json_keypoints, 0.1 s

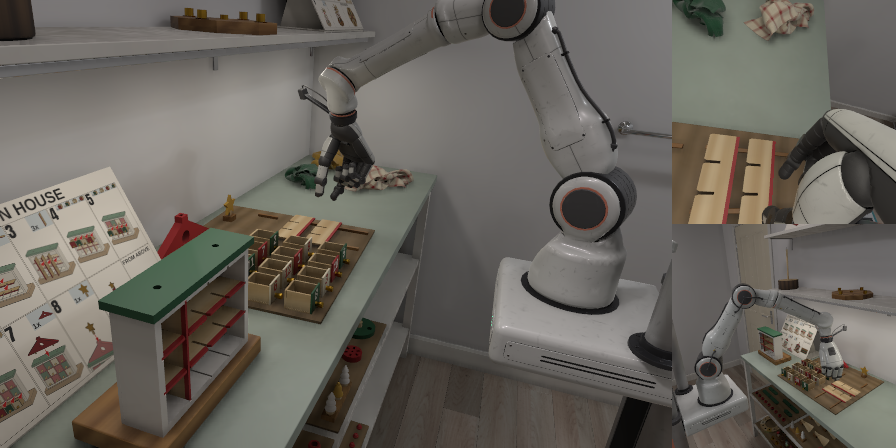R 627 -244 1000, 22 30 -93, -36 -86 -37, 23, tips 21 36 177, 22 97 178, 9 62 105, -14 57 94, -30 55 84. Base. Camera 232 948 1427, 27 -88 -38, -94 -32 7
{"arm": {"points": [600.3, -280.0, 1110.9, 634.7, -225.2, 1007.7, 619.4, -261.9, 991.9], "thumb": [21.1, 35.7, 176.6], "index": [21.7, 97.5, 177.7], "middle": [9.0, 61.9, 105.2], "ring": [-14.4, 57.1, 94.2], "little": [-30.0, 55.4, 84.2]}, "base": [0.0, 0.0, 0.000]}

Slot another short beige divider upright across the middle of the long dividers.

{"arm": {"points": [617.7, -305.3, 1101.1, 641.2, -268.4, 987.3, 629.7, -309.2, 979.8], "thumb": [21.3, 35.7, 176.6], "index": [21.5, 97.0, 177.6], "middle": [8.9, 62.1, 105.5], "ring": [-14.6, 57.1, 93.3], "little": [-29.5, 55.6, 84.3]}}
